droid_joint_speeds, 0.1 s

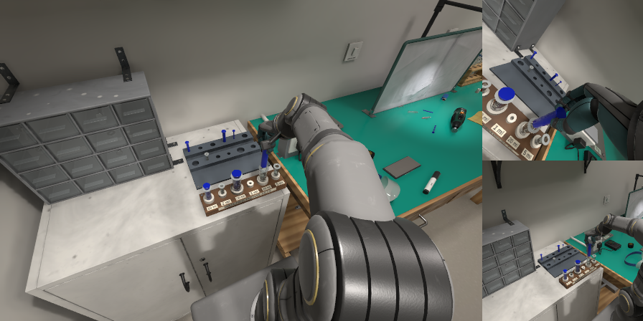R joints 25 -15 -4 122 26 40 -44, 411 -131 169, 4 -2 -100, 100 -1 4, 14, tips 13 26 105, 20 52 105, 5 52 105. Torso joints 537. Base. Head -24 46. Camera 13 126 602, 63 -28 -72, -41 -91 0

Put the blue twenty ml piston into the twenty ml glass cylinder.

[-0.02, 0.03, -0.01, 0.08, 0.02, -0.11, -0.05, 1.00, 0.000, 0.000, 0.000, 0.000, 0.000, 0.000, 0.000, 0.000, 0.000, 0.000, 0.000, 0.000, 0.00, 0.00, 0.00]
